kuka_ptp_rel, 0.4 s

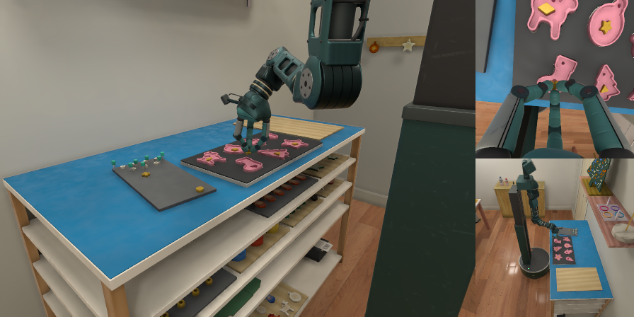R joints 39 -6 109 42 -105 75, 351 -116 862, 19 -8 -98, -30 -95 2, 7, tips 0 -12 153, 11 6 153, -10 6 153. Torso joints 772. Base. Camera -139 509 1115, 61 -71 -34, -76 -65 -1

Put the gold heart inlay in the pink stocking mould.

PTP_REL {A1 1.93, A2 2.03, A3 -4.95, A4 -0.80, A5 6.72, A6 16.40}
GRIP(0.0)
